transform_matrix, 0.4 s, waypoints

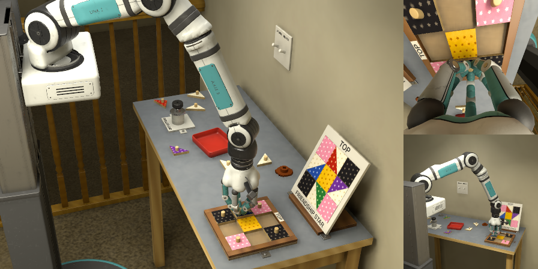R 508 -324 44, 0 0 -100, -57 83 0, 7, tips 0 -11 147, 10 -3 147, 7 9 147, -7 10 148, -11 -4 148. Base. Camera 112 -1512 1060, 20 83 -53, 97 -24 0
matrix: -0.825 -0.565 0.001 0.508 -0.565 0.825 -0.001 -0.324 0.000 -0.001 -1.000 0.044; gripper: 0.007; thumb: 0.000 -0.011 0.147; index: 0.010 -0.003 0.147; middle: 0.007 0.009 0.147; ring: -0.007 0.010 0.148; little: -0.011 -0.004 0.148
base: 0.000 0.000 0.000

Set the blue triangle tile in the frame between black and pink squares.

matrix: -0.825 -0.565 0.001 0.506 -0.565 0.825 0.000 -0.324 0.000 -0.001 -1.000 0.035; gripper: 0.000; thumb: 0.000 -0.003 0.143; index: -0.001 0.000 0.141; middle: -0.002 -0.001 0.140; ring: 0.001 -0.002 0.140; little: 0.002 0.001 0.140
